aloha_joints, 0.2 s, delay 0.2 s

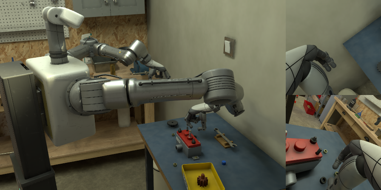R joints 84 56 -109 79 -26 60 72, 593 -173 49, -4 7 -100, -40 91 8, 12, tips 17 31 122, 18 71 124, 6 47 79, -11 43 71. L joints 73 62 -68 130 55 -74 71, 603 128 182, 0 0 -100, -95 31 0, 69, tips 12 -8 134, 25 -93 136, 7 -93 135, -11 -43 71. Torso joints 705. Base. Camera -232 -1016 692, 50 78 -37, 83 -55 -4
[1.278, 1.084, -1.183, 2.270, 0.956, -1.286, 1.232, 0.66, 0.012, -0.008, 0.134, 0.025, -0.093, 0.136, 0.007, -0.093, 0.135, -0.011, -0.043, 0.071, 1.463, 0.981, -1.907, 1.374, -0.447, 1.044, 1.258, 0.11, 0.017, 0.031, 0.122, 0.018, 0.071, 0.124, 0.006, 0.047, 0.079, -0.011, 0.043, 0.071, 0.705, 0.000, 0.000, 0.000]

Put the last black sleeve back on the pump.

[1.278, 1.084, -1.184, 2.271, 0.956, -1.287, 1.232, 0.66, 0.011, -0.009, 0.134, 0.025, -0.093, 0.136, 0.007, -0.093, 0.136, -0.011, -0.043, 0.071, 1.452, 0.980, -1.904, 1.376, -0.450, 1.031, 1.247, 0.11, 0.017, 0.032, 0.122, 0.018, 0.071, 0.123, 0.006, 0.047, 0.079, -0.011, 0.043, 0.071, 0.705, 0.000, 0.000, -0.001]
